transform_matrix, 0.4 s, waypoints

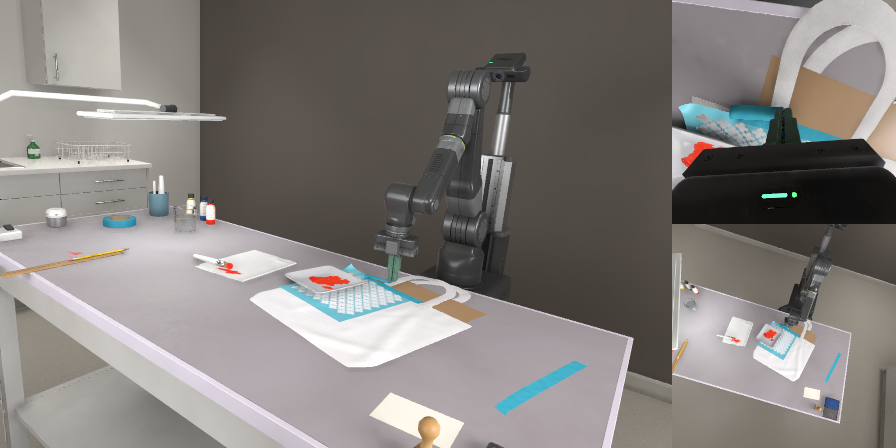R 390 -66 28, -3 -2 -100, -20 98 -1, 2. Camera 1458 490 450, -79 -57 -23, -59 80 7
matrix: -0.980 -0.196 -0.034 0.390 -0.196 0.980 -0.020 -0.066 0.037 -0.013 -0.999 0.028; gripper: 0.002

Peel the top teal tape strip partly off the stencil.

matrix: -0.988 -0.148 -0.033 0.392 -0.148 0.989 0.004 -0.067 0.032 0.009 -0.999 0.028; gripper: 0.000
